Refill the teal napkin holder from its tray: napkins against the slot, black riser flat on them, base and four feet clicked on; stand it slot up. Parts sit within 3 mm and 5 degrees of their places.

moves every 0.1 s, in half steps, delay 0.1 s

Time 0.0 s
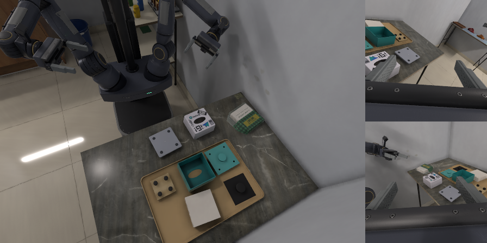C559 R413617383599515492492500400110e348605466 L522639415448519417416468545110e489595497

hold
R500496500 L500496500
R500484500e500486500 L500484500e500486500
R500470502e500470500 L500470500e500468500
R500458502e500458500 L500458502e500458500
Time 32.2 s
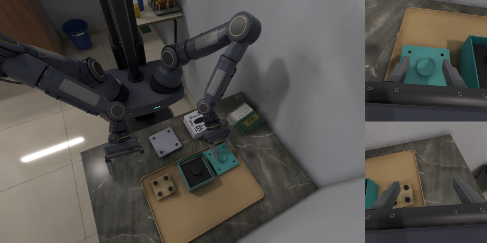C559 R463663289525558422405500470099e390578343 L556690322538559429412500452061e557590399

L503514493
L504530489500500498500
L503534491
L500524498
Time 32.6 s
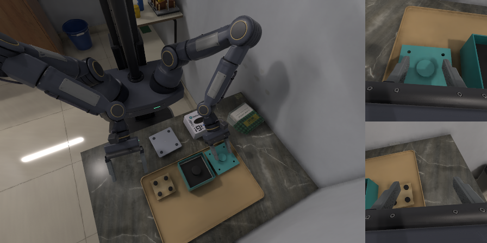C559 R463663289525558422405500470099e390578343 L557695320539559429412500452061e560595395

L498512502
hold
hold
L500498502500500500461
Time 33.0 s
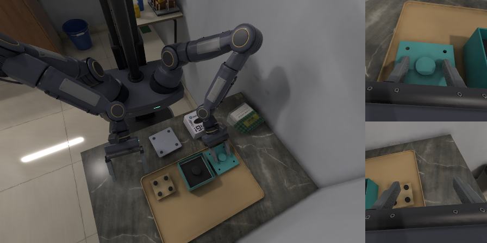C559 R463663289525557422405500470099e390578343 L557697320539558429412500452061e561597394

hold
hold
L498498500
hold
hold
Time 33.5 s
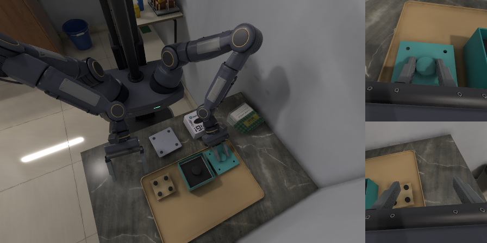C559 R463663289525558422405500470099e390578343 L557697320539558429412500452037e561597394

hold
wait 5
L500488502
L498474502
L496460501
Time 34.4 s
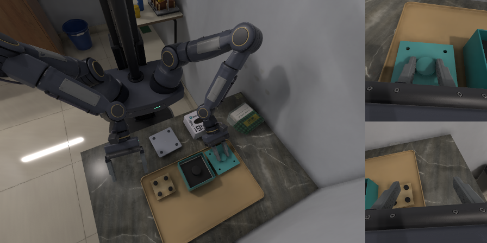C559 R463663289525558422405500470099e390578343 L557695320539558429412500452037e560595396

L491446497
L482432491
L469420483500502500500
L449426474
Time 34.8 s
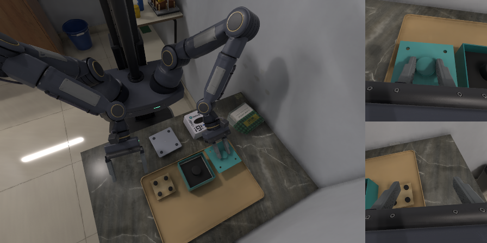C559 R463663289525558422405500470099e390578342 L553681318538559429412500453037e552584401

L436440468500504500500
L425460459
L420480456498504500500
L416500456498504500500
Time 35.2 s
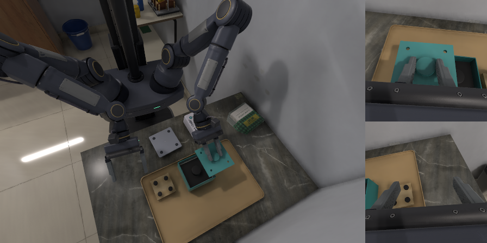C559 R463663289525558422405500470099e390578342 L538672309536559428411500455037e544580396

L425514461500504500500
L445524472500504500500
L467528483
L483518493
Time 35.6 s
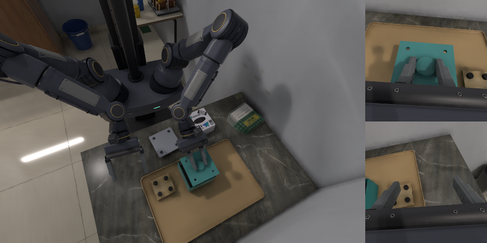C559 R463663289525558422405500470099e390578343 L526677302535559427410500457037e541585384

hold
hold
hold
L502510502
L503518504
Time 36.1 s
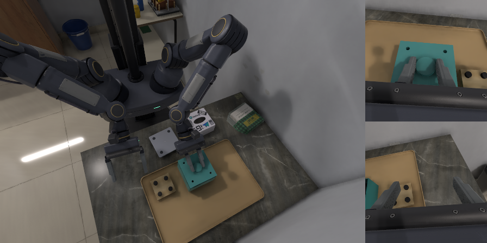C559 R463663289525557422405500470099e390578343 L525678302535558427410500457037e541586383

L501522504
L498520502
L498522502502502500500
L500522502504500501500e496508488
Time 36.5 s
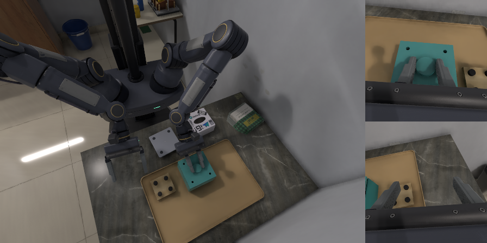C559 R463663289525558422405500470099e390578343 L525683302535558427410500457037e542589380

L499530504509500505500
L499540504511500504500
hold
hold
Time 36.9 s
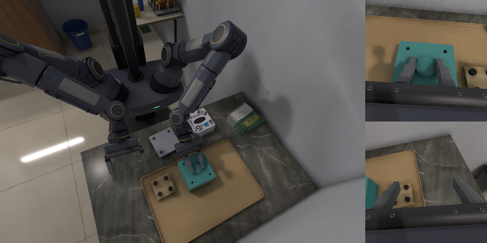C559 R463663290525557422405500470099e390578342 L525683302535558427410501457037e541589379

L501524506507500505500
L501512504505500503500
L501498504502500502500
L501488504500500500500
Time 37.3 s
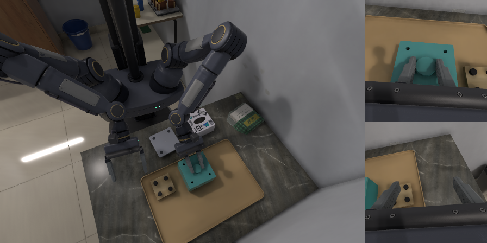C559 R463663289525558422405500470099e390579343 L525683302535559427410501457037e541589380

L501486504498500500500
L498488502
hold
hold
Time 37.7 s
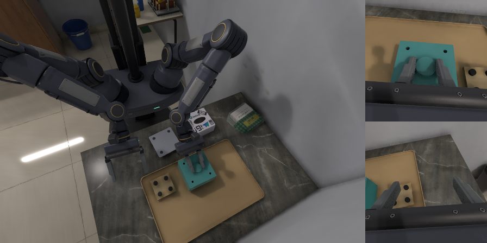C559 R463663289525557422405500470099e390578343 L525682302535559427410500457037e541588381

hold
L498502502
L498506502500500500521
L500506502
hold
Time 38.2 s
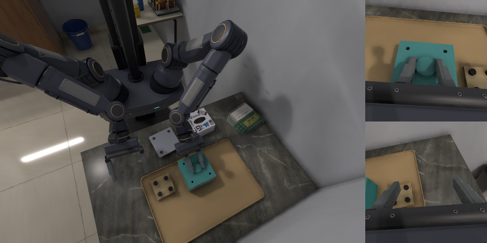C559 R463663289525558422405500470099e390578343 L525683302535559427410500457038e541588380

hold
R498500498 L498498502
R483498480500506500500 L498486502
R465498457500512500500 L496474501
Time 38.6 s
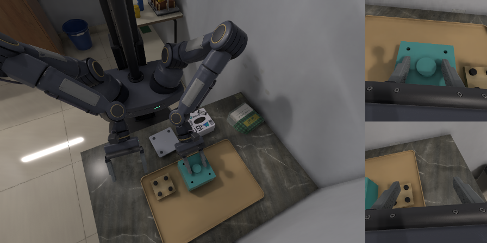C559 R463663289524558422405500470099e389578343 L525683302535559427410500457058e541588381

R448498437500516500500 L479472497498504500500
R438498427500518500500 L459474494498508500484
R433498421500520500500 L434480492500510498500
R435498423498520500500 L415488489500512498478
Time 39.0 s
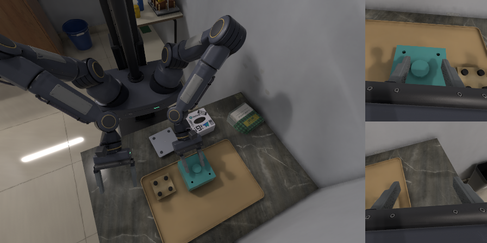C559 R451663274515558420402500482099e386579342 L519677301532558425408500461058e537585381

R446498438498516500500 L405504487498514500500
R461498456500512500500 L407518488498514500500
R478498477500508500500 L418538491498512500500
R495498495 L436552492498510500500
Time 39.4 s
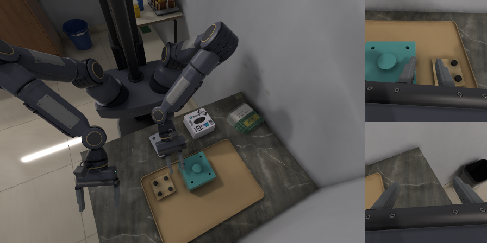C559 R441663261506558418400500493099e384581341 L500679298525557422405500470036e530590371

L463554496
L484544501500504500500
L494526501
R500498502 L500508502
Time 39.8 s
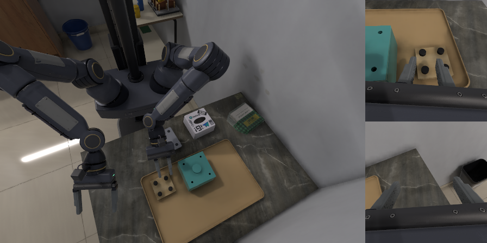C559 R441663261505557418400500494099e385581341 L492690297521557421403500474036e527598363

hold
hold
L503514495
L505528491
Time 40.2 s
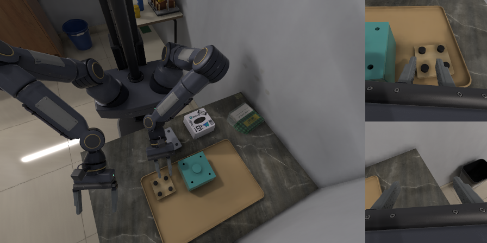C559 R441663261505557418400500494099e385581341 L492691296521557421403500474036e527599362

L505530493
L502522498
L500512502
hold
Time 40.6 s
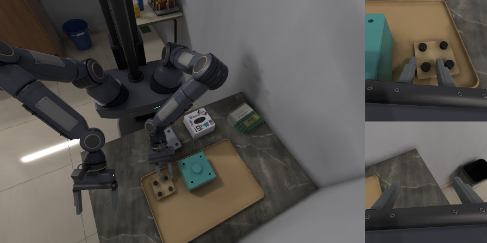C559 R441663261505557418400500494099e385581341 L493697295521557421403500474036e527603359

hold
L500500502500500500464
hold
hold
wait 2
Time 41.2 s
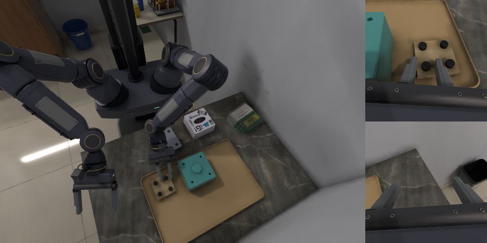C559 R441663261505557418400500494099e385581341 L493697295521557421403500474018e527603359

hold
hold
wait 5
L500488502
L502474502
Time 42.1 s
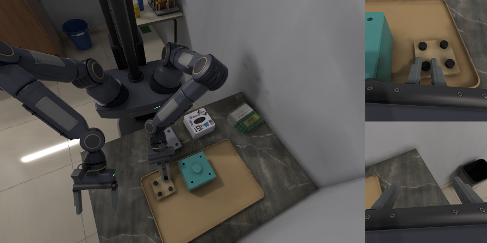C559 R441663261505557418400500494099e385581341 L493696295521557421403500474016e528603360

L507456503
L517444503
L539434502
L563428502
